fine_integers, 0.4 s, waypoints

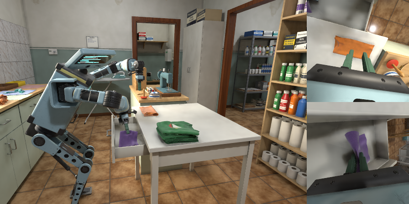R 444 -280 777, 15 -57 -81, 1 -81 58, 10. L 580 53 1028, 1 -1 -100, -2 100 -1, 27. Base. Camera 358 -1431 1291, 22 94 -25, 97 -23 1
44385,-28012,77658,25162,682,1866,1005,58039,5266,102843,-374,31359,-118,2685,0,0,0

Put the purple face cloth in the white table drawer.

44369,-26370,75838,25092,698,1835,685,58028,5256,102829,-374,31359,-120,2685,-2,0,0
